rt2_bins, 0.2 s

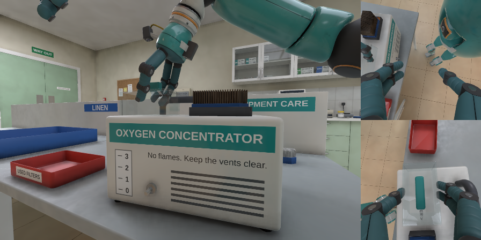R 537 -32 1011, 22 40 -89, 87 -49 -1, 60, tips 0 -40 145, 12 38 147, -12 38 147. L 362 108 1105, -24 -42 -88, -87 48 0, 72, tips 0 45 145, 12 -43 146, -12 -43 146. Base. Head -12 3. Camera 185 -19 977, 98 -21 -5, -21 -98 0

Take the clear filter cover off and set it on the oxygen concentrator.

0 128 128 128 128 128 128 120 128 104 133 128 149 131 128 149 131 128 128 128 128 128 128 110 128 128 128 128 128 128 128 128 128 128 128 128 128 128
